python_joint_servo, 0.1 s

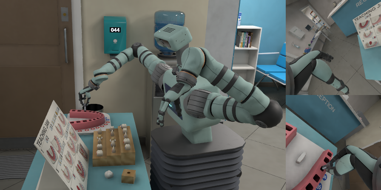R joints 119 105 -127 117 -138 55 -119, 488 -452 99, 0 0 -100, 91 -42 0, 6, tips 12 26 105, 13 50 106, 6 38 53. L joints 122 132 -67 127 139 -123 93, 318 448 361, 0 -1 -100, -86 -50 0, 81, tips 13 10 103, 18 -89 104, 3 -90 105. Torso joints 183. Base. Camera 669 1290 736, -28 -91 -32, -96 28 3
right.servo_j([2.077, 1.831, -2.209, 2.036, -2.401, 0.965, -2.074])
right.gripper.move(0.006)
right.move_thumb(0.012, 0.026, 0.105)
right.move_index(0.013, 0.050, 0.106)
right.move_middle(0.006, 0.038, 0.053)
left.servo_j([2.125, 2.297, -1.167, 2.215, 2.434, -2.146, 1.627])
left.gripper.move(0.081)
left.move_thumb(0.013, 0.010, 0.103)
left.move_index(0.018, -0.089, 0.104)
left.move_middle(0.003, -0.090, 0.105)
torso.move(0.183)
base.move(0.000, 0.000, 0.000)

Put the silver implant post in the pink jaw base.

right.servo_j([2.061, 1.826, -2.212, 2.035, -2.414, 0.950, -2.053])
right.gripper.move(0.000)
right.move_thumb(0.012, 0.034, 0.102)
right.move_index(0.014, 0.041, 0.103)
right.move_middle(0.006, 0.038, 0.054)
